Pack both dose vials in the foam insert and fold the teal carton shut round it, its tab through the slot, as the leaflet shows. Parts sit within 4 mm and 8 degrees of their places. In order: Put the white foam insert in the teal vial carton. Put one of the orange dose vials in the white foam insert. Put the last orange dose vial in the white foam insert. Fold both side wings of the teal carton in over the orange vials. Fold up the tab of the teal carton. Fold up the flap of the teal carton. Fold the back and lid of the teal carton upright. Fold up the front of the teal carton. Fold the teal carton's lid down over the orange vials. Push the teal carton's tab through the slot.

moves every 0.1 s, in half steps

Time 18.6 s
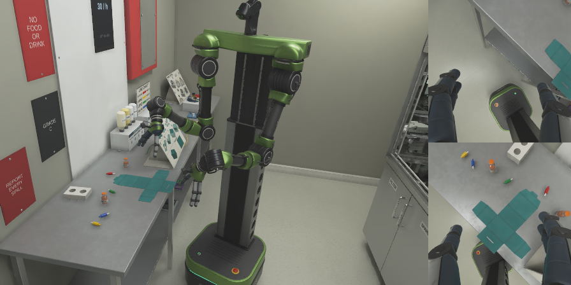C524 R428674606470592476437500578126t500425646i512574647m488574647e499665666 L485691541466594492454491589126t500575645i512426647m488426647e570661590

R524614514511516488500
R530622520511518488500
R531624521512518489500
R528622519512518489500
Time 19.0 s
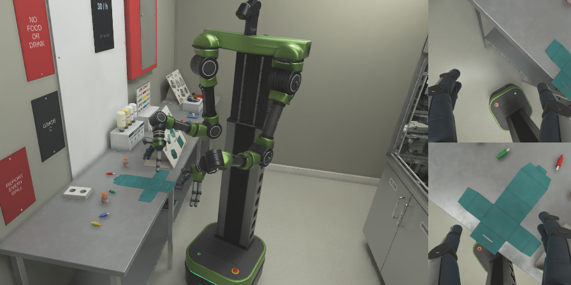C524 R433696609476596486446499584126t500425646i512574647m488574647e509663672 L485691541466594492454491589126t500575645i512426647m488426647e570661590

R523612513508514491500
R515600510506510492500
R510584507
R507570505
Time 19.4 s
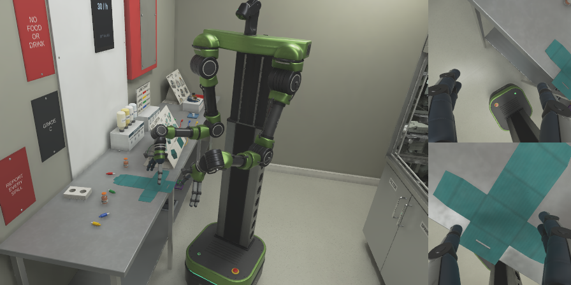C524 R435712611479597491451498587126t500425646i512574647m488574647e512662675 L485691541466594492454491589126t500575645i512426647m488426647e570661590

R503552502
R503534502
R502518501
hold
